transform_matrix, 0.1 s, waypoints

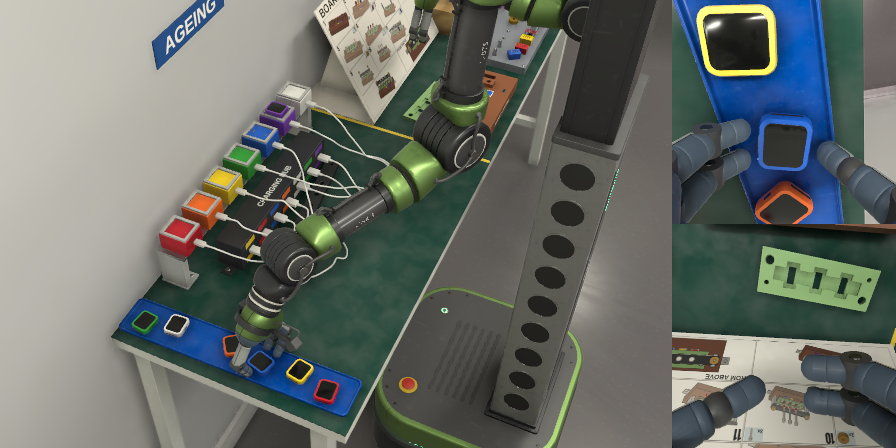R 337 -290 157, 8 1 -100, -15 99 0, 22, tips 0 -20 130, 12 19 131, -12 19 131. L 290 586 25, 7 -2 -100, 27 96 0, 46, tips 0 32 145, 12 -31 147, -12 -30 147. Base. Camera -214 1330 1292, 30 -63 -72, -90 -43 0
right matrix: -0.985 -0.152 0.079 0.337 -0.151 0.988 0.014 -0.290 -0.080 0.002 -0.997 0.157; gripper: 0.022; thumb: 0.000 -0.020 0.130; index: 0.012 0.019 0.131; middle: -0.012 0.019 0.131
left matrix: -0.960 0.271 0.068 0.290 0.270 0.963 -0.016 0.586 -0.070 0.003 -0.998 0.025; gripper: 0.046; thumb: 0.000 0.032 0.145; index: 0.012 -0.031 0.147; middle: -0.012 -0.030 0.147
base: 0.000 0.000 0.000

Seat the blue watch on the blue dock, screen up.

right matrix: -0.986 -0.148 0.074 0.337 -0.147 0.989 0.019 -0.290 -0.076 0.008 -0.997 0.157; middle: -0.012 0.020 0.131
left matrix: -0.962 0.262 0.073 0.290 0.262 0.965 -0.017 0.586 -0.074 0.003 -0.997 0.024; gripper: 0.036; thumb: 0.000 0.028 0.145; index: 0.012 -0.027 0.147; middle: -0.012 -0.026 0.147
